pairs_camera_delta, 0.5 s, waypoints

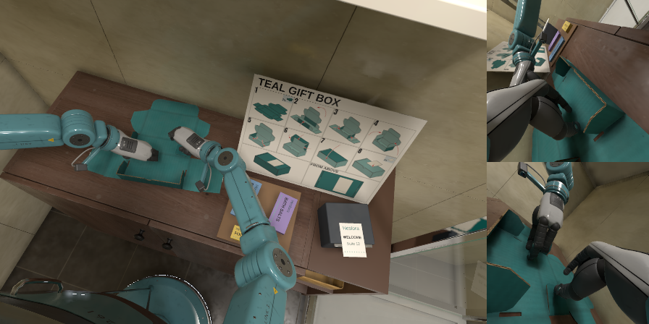R -198 -57 854, -48 2 88, -59 -74 -31, 14, tips 16 25 126, 15 66 126, 6 43 74. L -289 -14 846, -5 16 99, -99 -15 -3, 12, tips 15 -28 124, 15 -67 125, 7 -43 74. Base. Camera 797, 8 -43 -90

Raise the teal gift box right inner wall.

R: position x=+44 y=-4 z=-21 rotation rx=+0.0 ry=-0.1 rz=+0.1 grip=-1 thumb thumb_x=-1 thumb_y=+1 thumb_z=-1 index index_x=+0 index_y=+0 index_z=+0 middle middle_x=+0 middle_y=+0 middle_z=-1 | L: position x=-3 y=+7 z=+10 rotation rx=-0.6 ry=-1.0 rz=+0.7 grip=+6 thumb thumb_x=+0 thumb_y=+1 thumb_z=+0 index index_x=+1 index_y=-10 index_z=+2 middle middle_x=+0 middle_y=+0 middle_z=+0 | base forward=+0 left=+0 turn_left=+0.0
